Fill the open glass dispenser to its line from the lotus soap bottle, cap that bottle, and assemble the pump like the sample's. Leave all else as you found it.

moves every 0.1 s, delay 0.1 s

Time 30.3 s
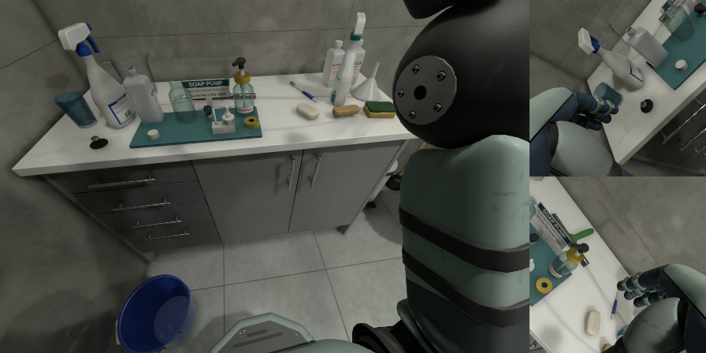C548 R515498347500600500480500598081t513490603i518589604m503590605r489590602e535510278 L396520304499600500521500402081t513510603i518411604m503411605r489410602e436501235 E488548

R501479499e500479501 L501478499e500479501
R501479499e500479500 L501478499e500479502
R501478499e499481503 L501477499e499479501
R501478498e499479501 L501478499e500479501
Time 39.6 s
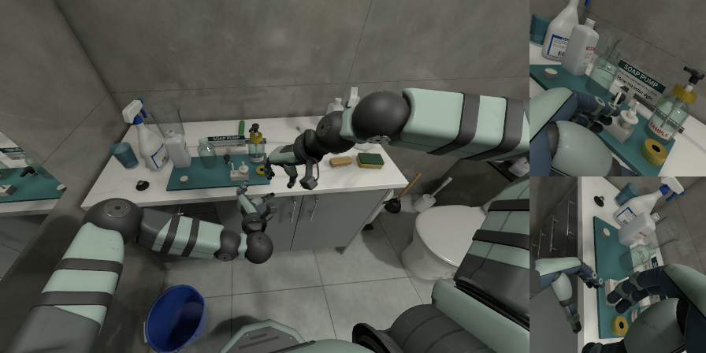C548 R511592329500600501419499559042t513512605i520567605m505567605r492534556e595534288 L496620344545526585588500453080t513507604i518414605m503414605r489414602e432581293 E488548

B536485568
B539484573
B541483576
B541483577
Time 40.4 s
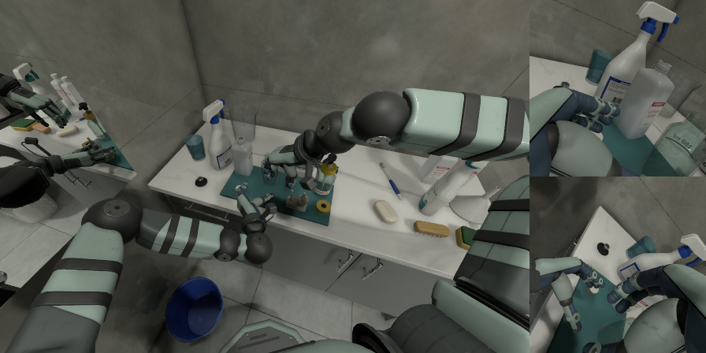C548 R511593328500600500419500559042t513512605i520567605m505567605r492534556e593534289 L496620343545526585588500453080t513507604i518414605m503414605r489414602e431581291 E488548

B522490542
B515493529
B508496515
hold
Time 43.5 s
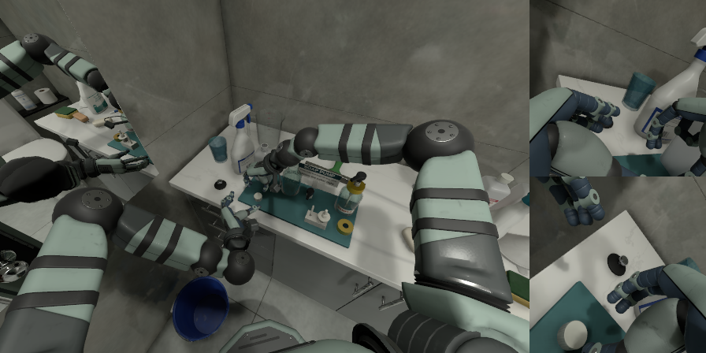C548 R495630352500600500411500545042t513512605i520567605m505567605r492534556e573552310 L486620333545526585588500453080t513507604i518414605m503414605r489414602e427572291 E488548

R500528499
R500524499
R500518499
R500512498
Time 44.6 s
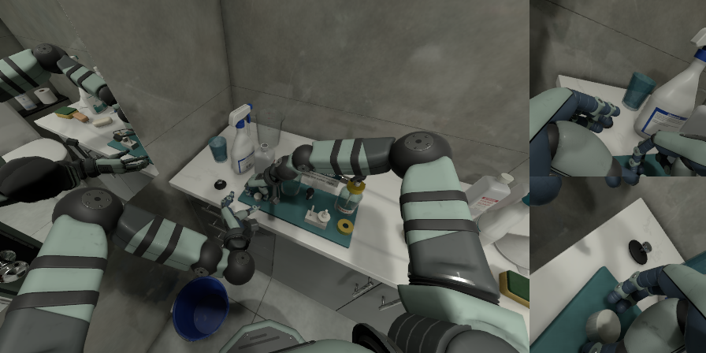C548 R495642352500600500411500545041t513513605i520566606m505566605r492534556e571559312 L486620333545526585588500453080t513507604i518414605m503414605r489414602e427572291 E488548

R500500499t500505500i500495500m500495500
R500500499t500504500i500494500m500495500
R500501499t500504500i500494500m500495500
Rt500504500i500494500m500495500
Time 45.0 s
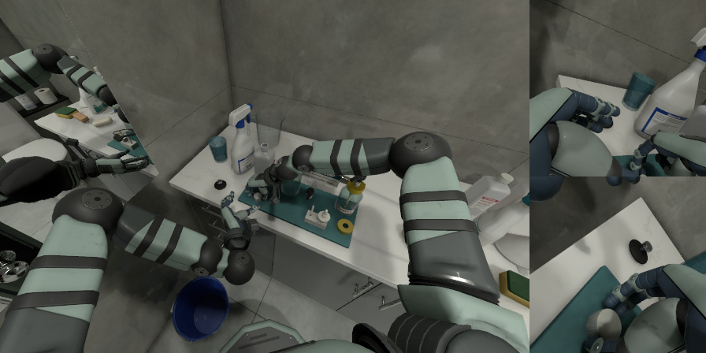C548 R495642352500600500411500545030t513518605i520560606m505560605r492534556e571559312 L486620333545526585588500453080t513507604i518414605m503414605r489414602e427572291 E488548

Rt500502500i500494500m500497500
R499498499t500499500i500494500m500500499
R499494499t500507499i500497499m500497499
R501489499t501514497i499496498m500494498r500500497
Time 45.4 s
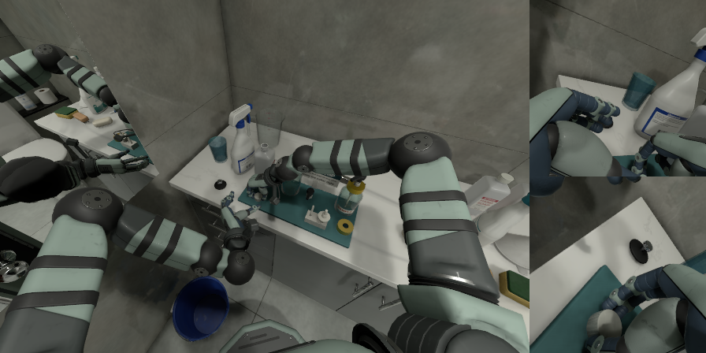C548 R495642352500600500411500545026t513518605i520555606m505557606r492534556e571559312 L486620333545526585588500453080t513507604i518414605m503414605r489414602e427572291 E488548

R506477498t501516496
R513467498t501513497i499495498e514485492
R520459499t501513497i499494499m500492498r500500498e521482488
R525457499i499493498r500500498 L500500499
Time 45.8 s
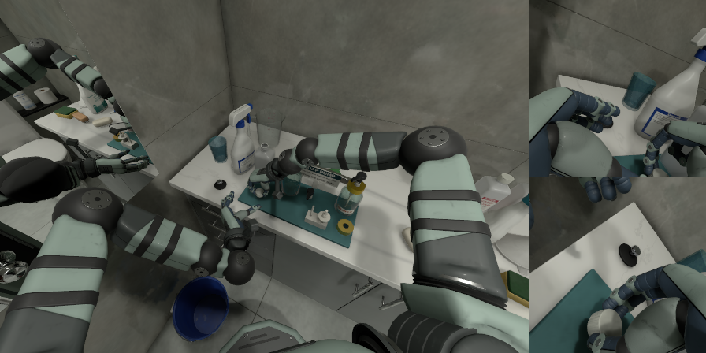C548 R498634352500600500411500545023t513521604i520555605m505557605r492534553e575554310 L486620333545526585588500453080t513507604i518414605m503414605r489414602e427572291 E488548

R529457500m500492497r500500498 L501500505
R533461500499501499500 L502500512
R536466501r500500498 L503500520500501500500
R539470501 L505500524
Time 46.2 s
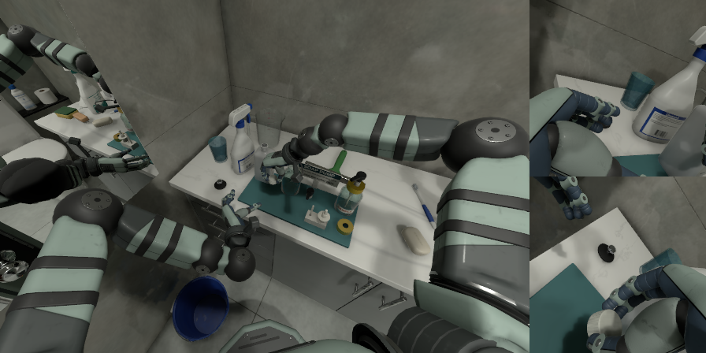C548 R510617353500600500411500545023t513520605i520554605m506557605r492534551e585546303 L487620335545526585588500453080t513507604i518414605m503414605r489414602e427573291 E488548

R543475501500501500500 L506500529
R546479500t501514497r500501498 L507500532500501500500
R549486500e525505482 L507500533
R549490501 L506500532501501499500
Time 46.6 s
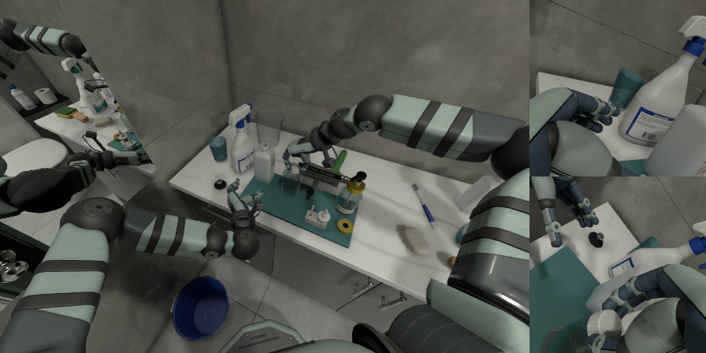C548 R527606353500600500411500546023t513520605i520554605m506557605r492534549e596543294 L489621348546527585588500452080t513507604i518414605m503414605r490414602e425579290 E488548

R548495501 L506500530501501499500
R545498501r499501499 L506500526
R538501499 L504500521500501500500
R528501498500501500500 L502500516
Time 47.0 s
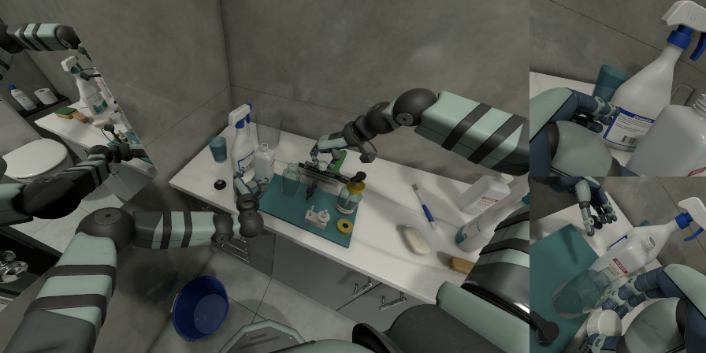C548 R548604354500600500411500546023t513520605i520554605m506556605r492535548e605546286 L492621361547526584587500451080t513507604i518414605m503414605r489414602e427587290 E488548

R515500498 L500499508500501500500
R504500499 L500499501
R499499499500500499500
R498499499
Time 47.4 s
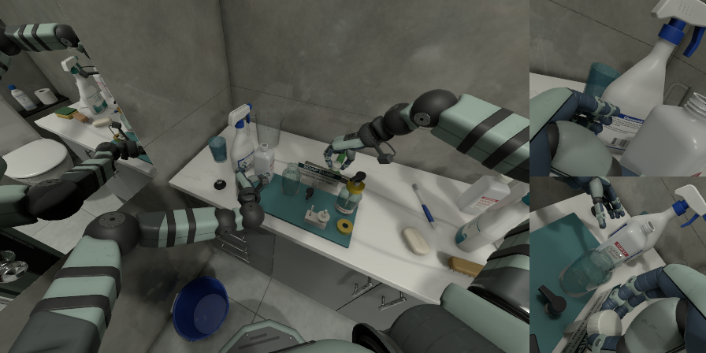C548 R556605354500600500412500547023t513520605i520554605m506556605r491536547e608548284 L493621365548526584587500450080t513507604i518414605m503414605r489414602e428589289 E488548

hold
hold
hold
L499498498
L499498498
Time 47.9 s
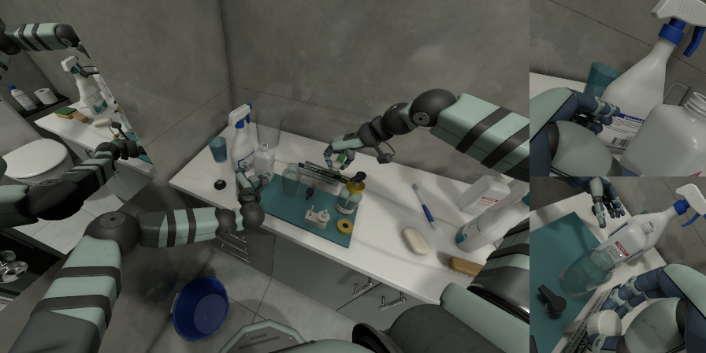C548 R556605354500600500412500547023t513520605i520554605m506556605r491536547e608547284 L493621365548526584587500450080t513507604i518414605m503414605r489414602e428589289 E488548

Rt501514496i500495499
hold
hold
Rm499492497 L503502505r500499500
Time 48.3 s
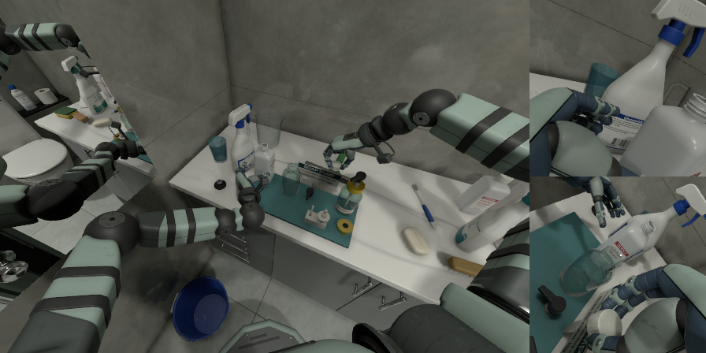C548 R556605354500600500412500547023t513520604i520555605m506557605r491536547e608547284 L493621365548526584587500450080t513507604i518414605m503414605r489414602e428589289 E488548

Rt501514497m499491497 L506505512
Ri499494499 L509506516
Rt501515496i499494498 L509506517
L510505517
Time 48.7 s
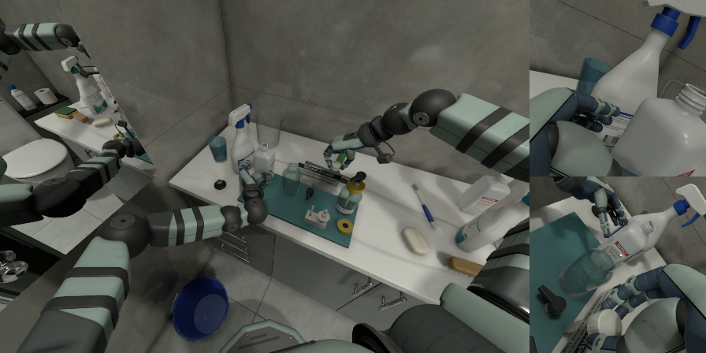C548 R556605354500600500412500547023t514520605i521554606m505557605r491536547e608547284 L496623371548526584587500450081t513507604i518414605m503414605r489413602e432591290 E488548

Rt500516496i499493498 L509505516
L507504513
Rm500491496 L505502509
Rt501517495i498493498m500490496 L503501504
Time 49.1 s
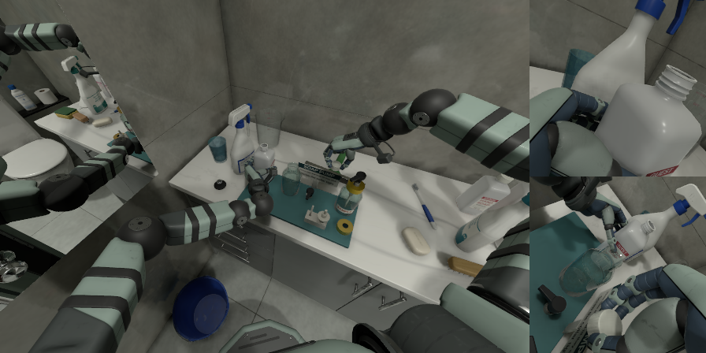C548 R555605354500600500412500547022t513520605i521554605m505557605r491536547e608547284 L499625377548526584587500450081t513507604i518414605m503414605r489413602e438595290 E488548

hold
hold
Rt501518495
Lt500498500m500502500r500502500
Lt500495500i500503500m500505500r500505500
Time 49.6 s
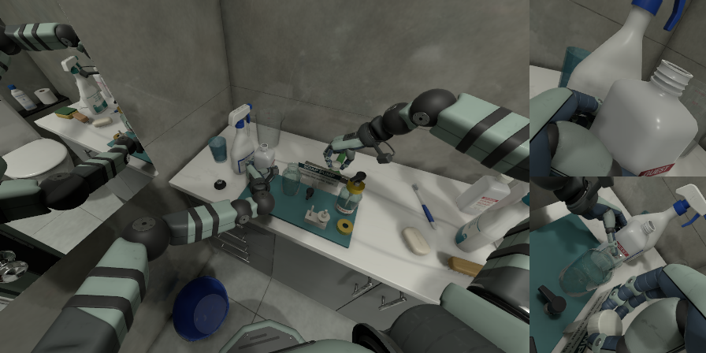C548 R555605354500600500412500547022t513520604i520554605m505556605r491536547e608547284 L500626378548526584587500450081t513507604i518414605m503414605r489413602e440595290 E488548

Lt500495500
Lt500495500i500503500m500505500r500505500
Lt500495500i500504500m500505500r500505500
Lt500495500i500504500m500505500r500505500
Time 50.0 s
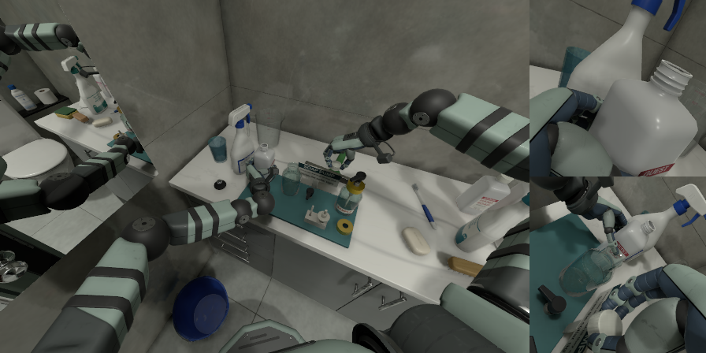C548 R555605354500600500412500547022t513520604i520554605m505556605r491536547e608547284 L500626378548526584587500450070t513501605i518418606m503420605r490419602e440595290 E488548

Lt500495500i500504500m500505500r500505500
Lt500495500i500503500m499500500r500505500
Lt499500500i500504500m500499500r500505500
Li500501500m500499500r500500501
Lt500489500i500504500m500503500r500501500
Lt501478499i500508501m500507500r500502500
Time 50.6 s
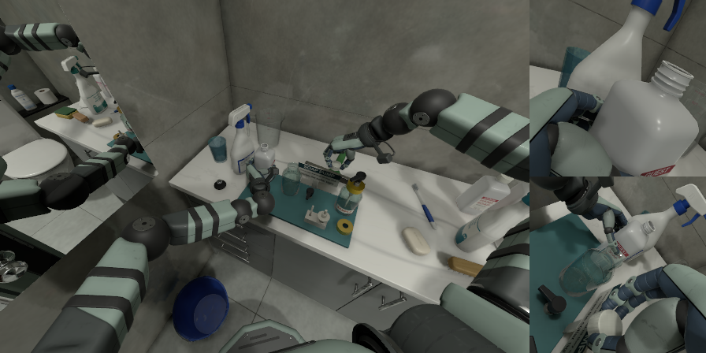C548 R555605354500600500412500547022t513520604i520554605m505556605r491536547e608547284 L500626378548526584587500450064t513499604i518423606m503422605r490424602e440595290 E488548

Lt502470497i500514500m500509499
L499497498r500504500
L499495499i500515499m500510499r500505500
L499489499
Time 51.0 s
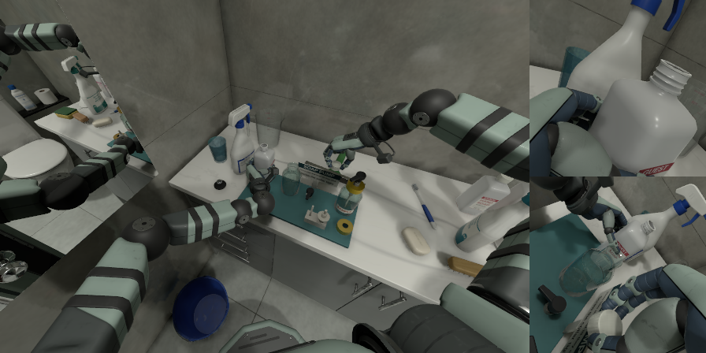C548 R555605354500600500412500547022t513520604i520554605m505556605r491536547e608547284 L500626378548526584587500450059t513495605i518423606m503423605r489423602e440595290 E488548

L499482499
L499478498t502473496i500514500m501509499
L499478498
L498485499501500500500
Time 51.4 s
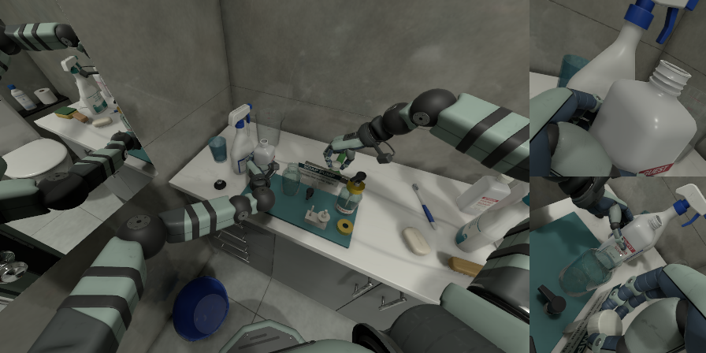C548 R555605354500600500412500547022t513520604i520554605m505556605r491536547e608547283 L500620378548526584587500450059t513495605i518424605m503424605r489424602e439593290 E488548

L499493499
hold
hold
L500498496500502507500
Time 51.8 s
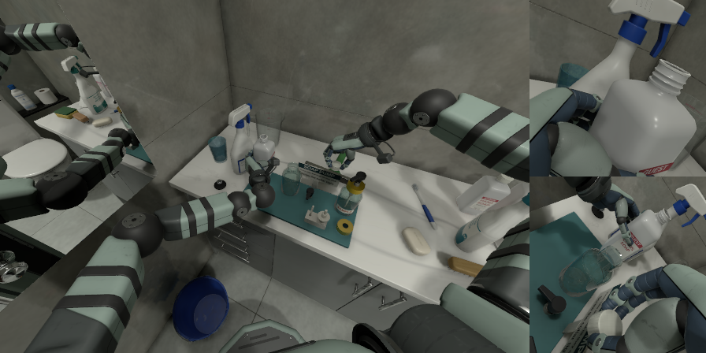C548 R555605354500600500412500547022t513520604i520554605m505556605r491536547e608547283 L500616378548526584587500450059t513495605i518424605m503424605r489424602e438592290 E488548

L500496493501504514500
Rt500518495 L500495492501505518500
L500495492501506518500
L500496492500506518500
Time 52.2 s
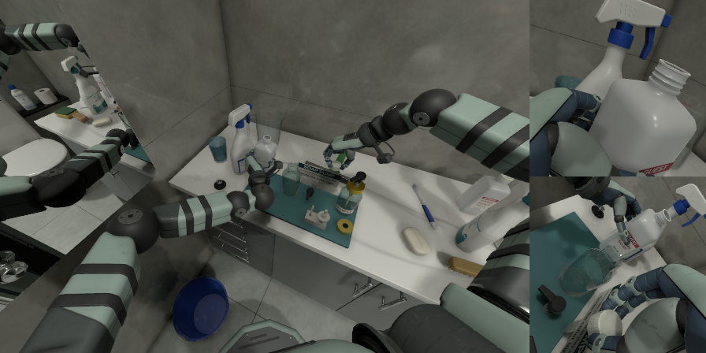C548 R555605354500600500412500547022t513520604i520554605m505556605r491536547e608547283 L500616376547533582583514446059t513495605i518424605m503424605r489424602e437588291 E488548

L500496492500506518500
L501496492501505517500
L501495493501505517500
L502496492501506518500
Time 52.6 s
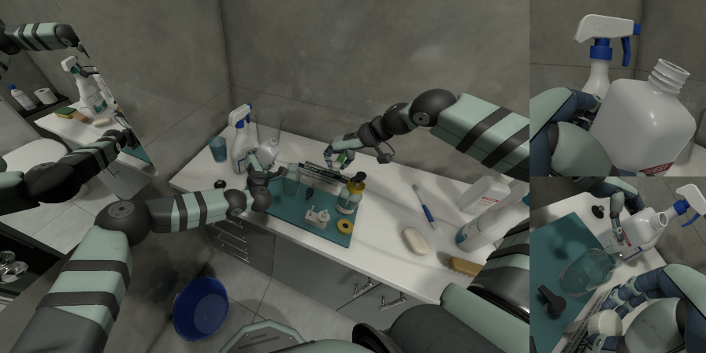C548 R555605354500600500412500547022t513521604i520554605m505556605r491536547e608547284 L501615373543546578571537440059t513495605i518424605m503424605r489424602e435581292 E488548

L501495492501506518500
L501496492501505518500
L501496493500505518500
L502496493500506517500
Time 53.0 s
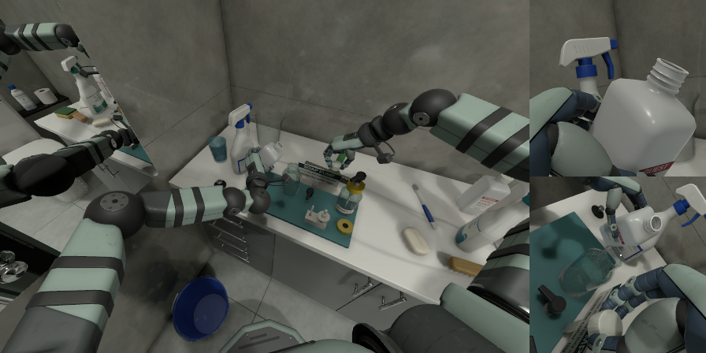C548 R555605354500600500412500547022t513521604i520554605m505556605r491536547e608547284 L501614371537554576556552436059t514495605i518424605m503424605r489424602e434576293 E488548

L501495492501506517500t500473496i499515500r501505500
L501496492501505518500
L501496492501505517500
L501497495500503511500
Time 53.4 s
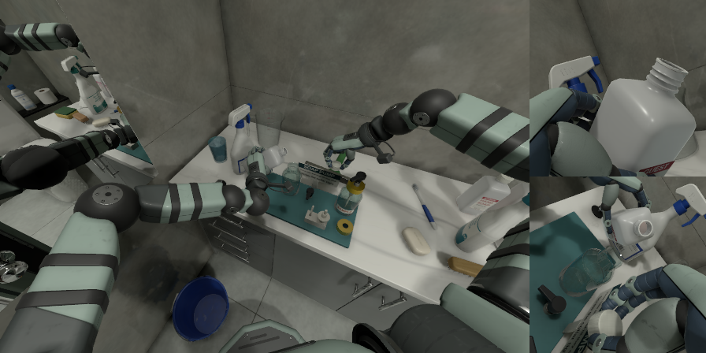C548 R555605354500600500412500547022t513521604i520554605m505556605r491536547e608547284 L502613369528562573536564432059t514495605i517424605m503424605r490425602e435570293 E488548

L499498497500501504500
L499499498t499473496i500515500
hold
L499498499501500501500
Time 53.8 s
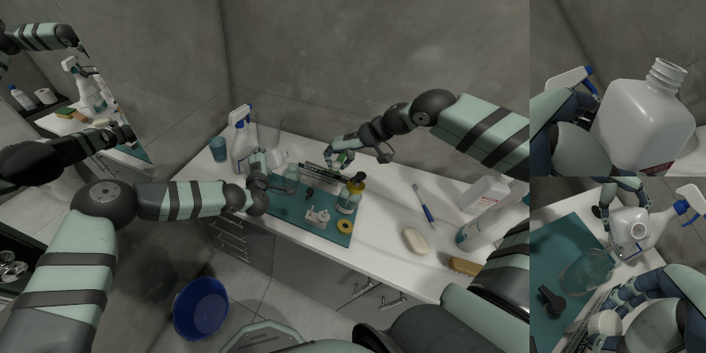C548 R555605354500600500412500547022t513521604i520554605m505556605r491536547e608547284 L502613368524565573527567431059t514495605i517424605m503424605r490425602e435569293 E488548

L499496498500500506500
L499494498500500512500
L499495498502500516500
L500496498504500517500
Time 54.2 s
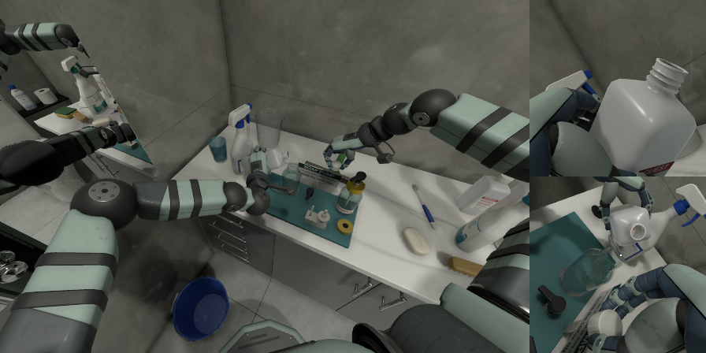C548 R555605354500600500412500547022t513521604i520554605m505556605r491536547e608547284 L502612368518566572522569431059t513495605i517424605m503424605r490425602e435568293 E488548

L501495498504500517500
L502493498504500517500
L501493498504499517500t498473496i500515500
L502493497504500517500t501471495i500516499m500510499r500504500
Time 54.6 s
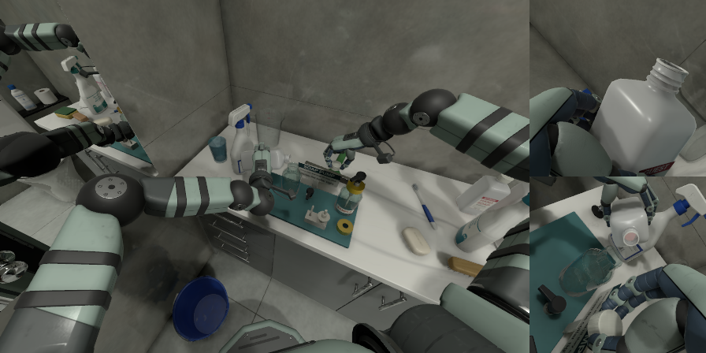C548 R555605354500600500412500547022t513521604i520554605m505556605r491536547e608547284 L502611368502565576504576435059t514495605i517424605m503424605r490425602e439565293 E488548

L503492497504500517500
L503491497504500516500
L502493498503500511500
L501495498502500506500
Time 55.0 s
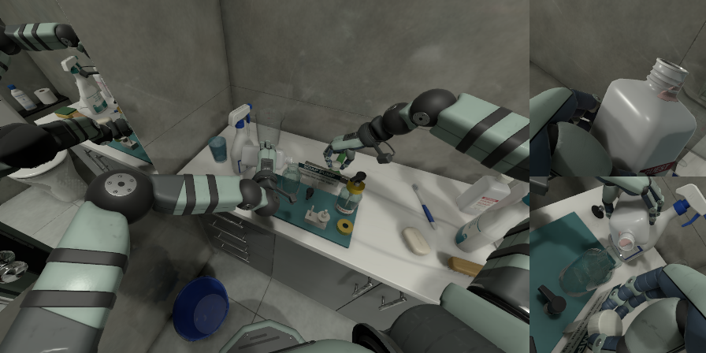C548 R555605354500600500412500547022t513521604i520554605m505556605r491536547e608547284 L503608367487559579485578439059t514496604i517424605m503425605r489425602e444563293 E488548

hold
hold
L499498498500500501500
hold
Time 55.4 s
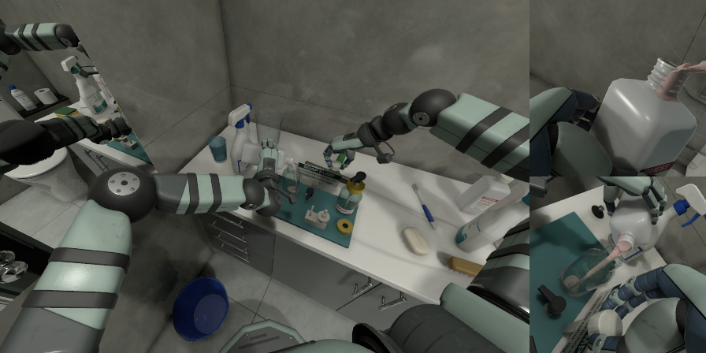C548 R555605354500600500412500547022t513521604i520554605m505556605r491536547e608547284 L503607367484557580481578440059t514496604i517424605m503425605r489425602e445562293 E488548

L500497498501500501500
hold
hold
hold
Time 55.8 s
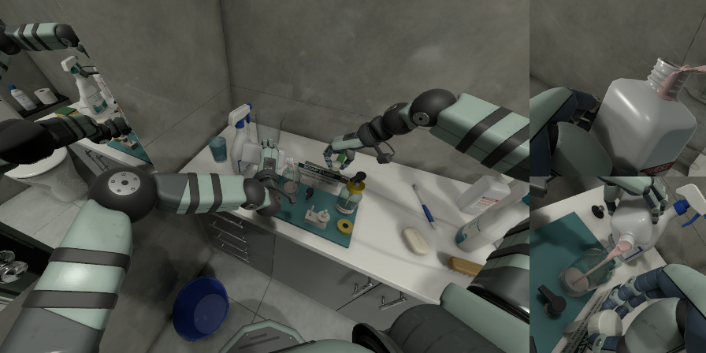C548 R555605354500600500412500547022t513521604i520554605m505556605r491536547e608547284 L503607367483556581480578441059t514496604i517424605m503425605r489425602e446562293 E488548

hold
hold
L498499498
hold
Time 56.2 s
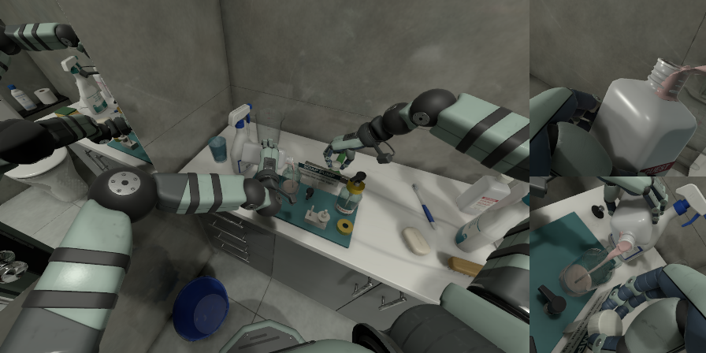C548 R555605354500600500412500547022t513521604i520554605m505556605r491536547e608547284 L503607367483556581480578441059t514496604i517424605m503425605r489425602e446562293 E488548

hold
hold
hold
hold
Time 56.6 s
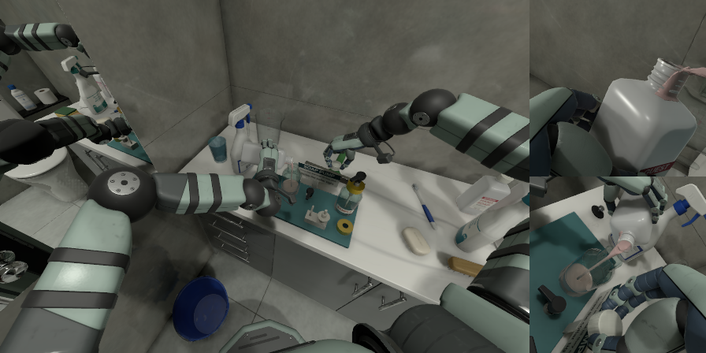C548 R555605354500600500412500547022t513521604i520554605m505556605r491536547e608547284 L503607367483556581480578441059t514496604i517424605m503425605r489425602e445562293 E488548

hold
hold
hold
hold
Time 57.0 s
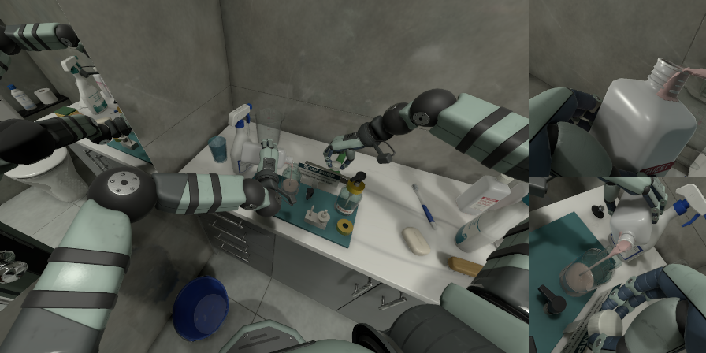C548 R555605354500600500412500547022t513521604i520554605m505556605r491536547e608547284 L503607367483556581480578441059t514496604i517424605m503425605r489425602e445562293 E488548

hold
hold
L500498499500500501500
hold
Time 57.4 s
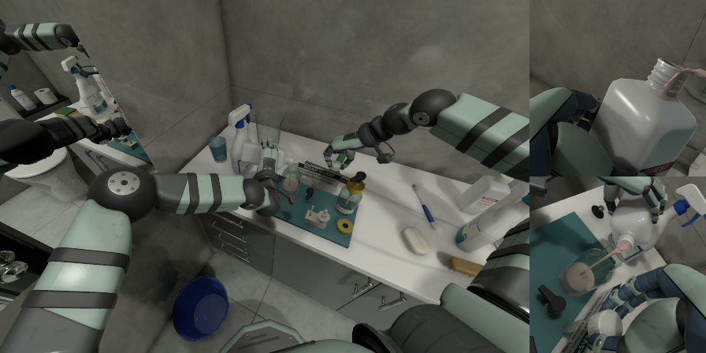C548 R555605354500600500412500547022t513521604i520554605m505556605r491536547e608547284 L503607367483556581480578441059t514496604i517424605m503425605r489425602e445562293 E488548

L500498498500500501500
hold
Rt500517495m500489495
hold
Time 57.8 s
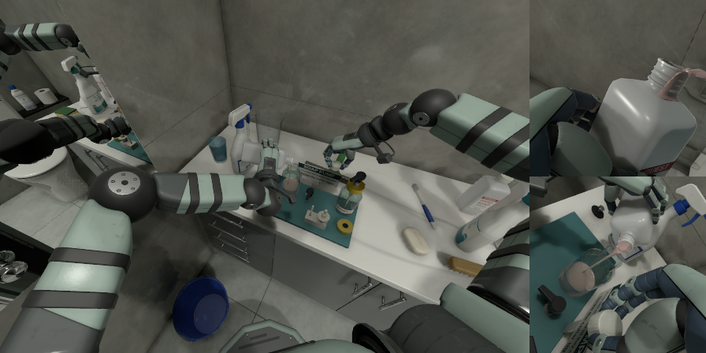C548 R555605354500600500412500547022t513521604i520554605m505556605r491536547e608547284 L503606367482556581479578441059t514496604i517424605m503425605r489425602e446562293 E488548

hold
hold
hold
L499498498
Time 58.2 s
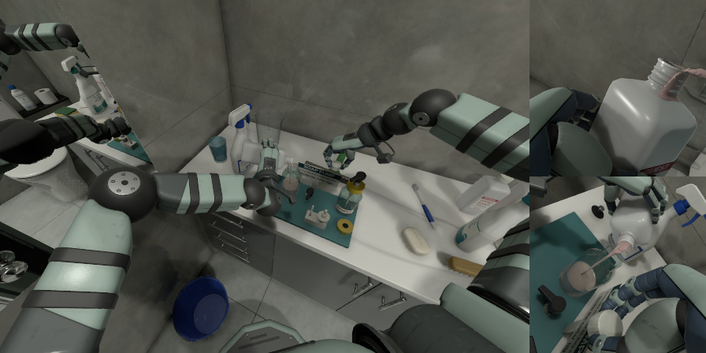C548 R555605354500600500412500547022t513520604i520554605m505556605r491536547e608547284 L503607367482556581479578441059t514496604i517424605m503425605r489425602e446562293 E488548

L499498498501500501500
hold
hold
L500498499500500501500
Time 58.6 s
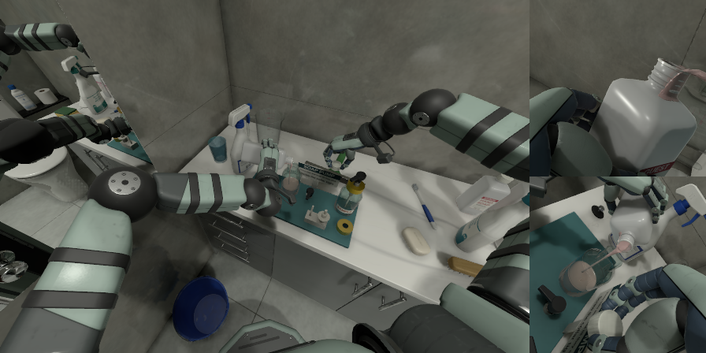C548 R555605354500600500412500547022t513520604i520554605m505556605r491536547e608547284 L503606367481556581478578441059t514496604i517424605m503425605r489425602e446562293 E488548

hold
L499498498
L499498498
L499498498501500501500
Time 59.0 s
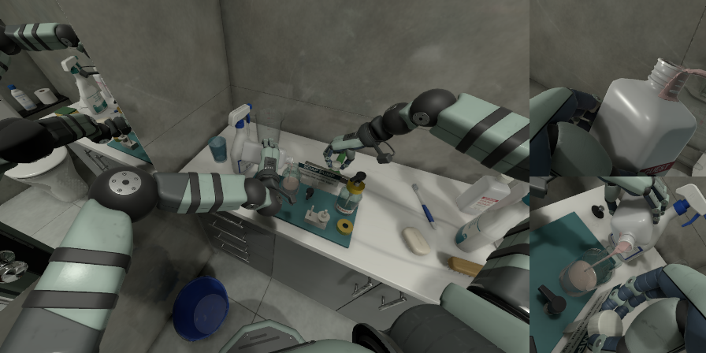C548 R555605354500600500412500547022t513520604i520554605m505556605r491536547e608547284 L503606367481556581477578441059t514496604i517424605m503425605r489425602e446562293 E488548

hold
L500498498
hold
L499498498500500501500
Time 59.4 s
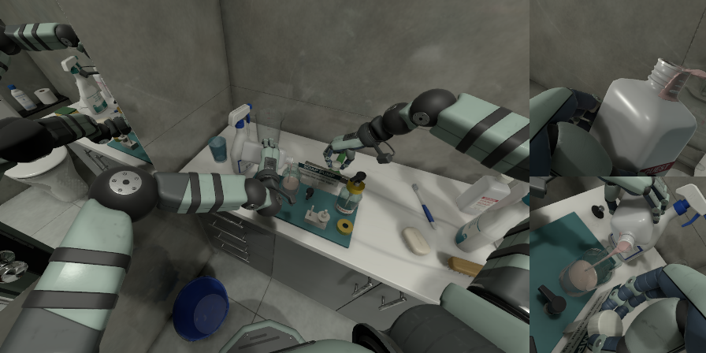C548 R555605354500600500412500547022t513520604i520554605m505556605r491536547e608547284 L503606367480555581476578442059t514496604i517424605m503425605r489425602e446561293 E488548

hold
hold
L500498499
L500498499500500501500
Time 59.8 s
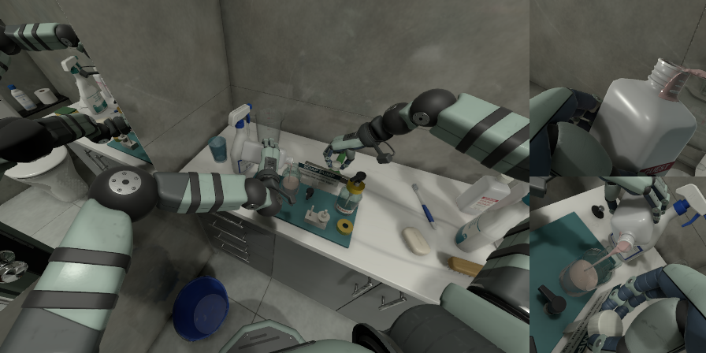C548 R555605354500600500412500547022t513520604i520554605m505556605r491536547e608547284 L503606367480555581476577442059t514496604i517424605m503425605r489425602e446561293 E488548

L500498498
L499498498
L499498498501500501500
Rt501518495m500490496
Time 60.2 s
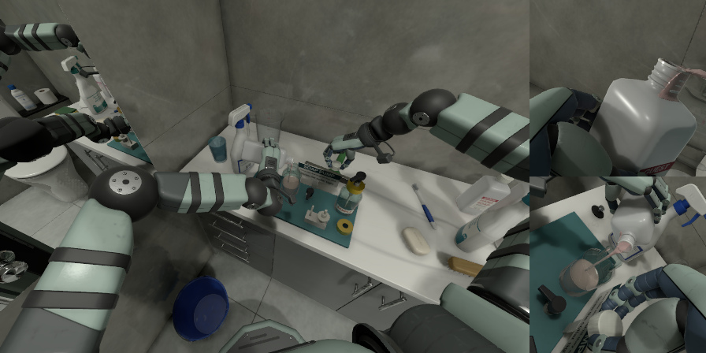C548 R555605354500600500412500547022t513520604i520554605m505556605r491536547e608547284 L503605367479555581475577442059t514496604i517424605m503425605r489425602e446561293 E488548

hold
hold
hold
hold
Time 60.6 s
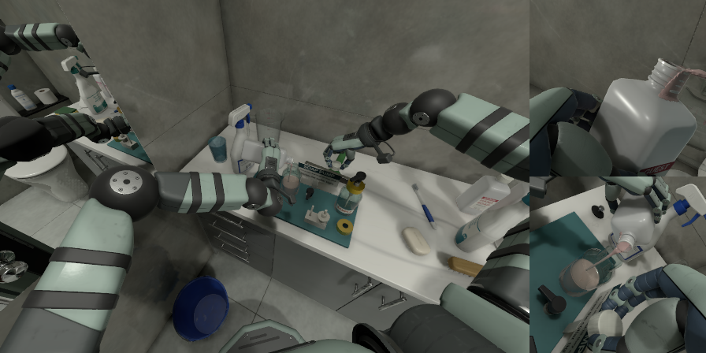C548 R555605354500600500412500547022t513520604i520554605m506556605r491536547e608547284 L503605367479554582474577442059t514496604i517424605m503425605r489425602e447561293 E488548

L499498498500500501500
L499497498500500502500
hold
L500498499501500501500
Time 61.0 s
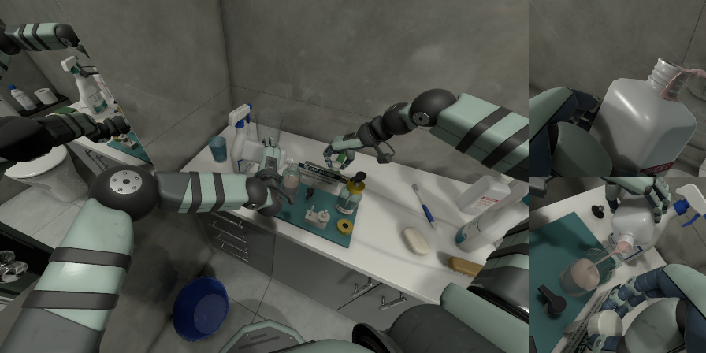C548 R555605354500600500412500547022t513520604i520554605m506556605r491536547e608547284 L503605367478554582473577442059t514496604i517424605m503425605r489425602e447561293 E488548

hold
hold
hold
hold
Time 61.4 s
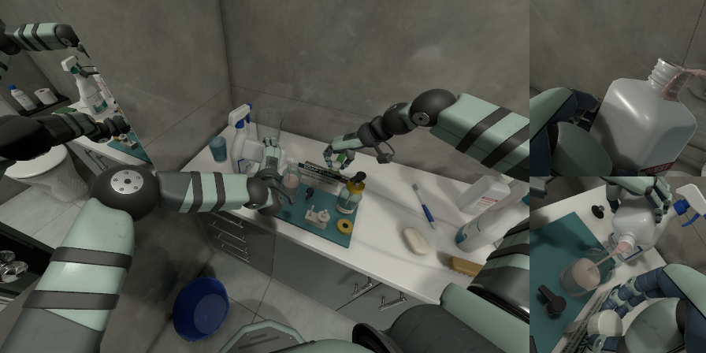C548 R555605354500600500412500547022t513520604i520554605m506556605r491536547e608547284 L503605367478553582472577443059t514496604i517424605m503425605r489425602e447561293 E488548

hold
hold
Rt502518495
hold
